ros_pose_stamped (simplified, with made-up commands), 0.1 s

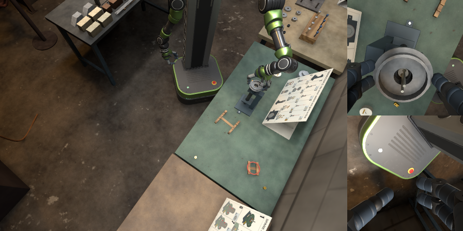R 101 -253 644, -4 54 -84, -72 57 40, 29, tips 0 -24 145, 12 23 147, -12 23 146. L 643 135 990, 0 -1 -100, -57 -82 1, 72, tips 0 43 146, 12 -46 147, -12 -46 146. Base. Camera 1197 -442 2042, -40 6 -92, 18 98 -2
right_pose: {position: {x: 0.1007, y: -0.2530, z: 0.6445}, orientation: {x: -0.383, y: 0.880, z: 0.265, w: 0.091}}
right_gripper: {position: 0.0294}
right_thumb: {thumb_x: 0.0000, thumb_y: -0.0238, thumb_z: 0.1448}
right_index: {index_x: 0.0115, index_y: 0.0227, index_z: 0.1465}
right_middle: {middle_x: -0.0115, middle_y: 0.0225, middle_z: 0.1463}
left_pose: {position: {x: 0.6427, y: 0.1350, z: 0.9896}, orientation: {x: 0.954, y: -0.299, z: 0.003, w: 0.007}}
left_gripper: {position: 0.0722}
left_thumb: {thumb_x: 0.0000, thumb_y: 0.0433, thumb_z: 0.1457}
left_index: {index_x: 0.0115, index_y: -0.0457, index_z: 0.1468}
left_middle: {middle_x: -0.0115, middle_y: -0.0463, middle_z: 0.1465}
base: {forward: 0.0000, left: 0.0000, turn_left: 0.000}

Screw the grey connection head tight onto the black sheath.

right_pose: {position: {x: 0.1004, y: -0.2531, z: 0.6446}, orientation: {x: -0.383, y: 0.880, z: 0.265, w: 0.091}}
right_gripper: {position: 0.0289}
right_index: {index_x: 0.0115, index_y: 0.0228, index_z: 0.1465}
right_middle: {middle_x: -0.0115, middle_y: 0.0226, middle_z: 0.1462}
left_pose: {position: {x: 0.6427, y: 0.1361, z: 0.9939}, orientation: {x: 0.960, y: -0.279, z: -0.002, w: -0.002}}
left_gripper: {position: 0.0759}
left_thumb: {thumb_x: 0.0000, thumb_y: 0.0459, thumb_z: 0.1457}
left_index: {index_x: 0.0115, index_y: -0.0482, index_z: 0.1468}
left_middle: {middle_x: -0.0115, middle_y: -0.0487, middle_z: 0.1465}
base: {forward: -0.0001, left: 0.0001, turn_left: 0.000}
